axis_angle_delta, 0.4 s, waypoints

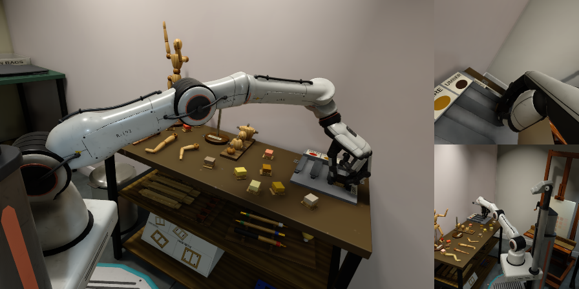R 288 -821 45, -2 -4 -100, -54 -84 4, 23, tips 21 44 177, 34 88 179, 9 89 178, -15 61 80, -31 59 72. Base. Camera -404 -333 450, 90 -7 -43, -3 -99 11

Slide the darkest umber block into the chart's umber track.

position: 0.0 0.0 0.1; rotation: 0.91 -0.14 0.40 0.1; gripper: 3.0; thumb: 0.0 -0.3 0.0; index: 0.0 0.3 0.0; middle: 0.0 0.4 0.0; ring: 0.0 0.0 0.0; little: 0.1 0.0 0.0
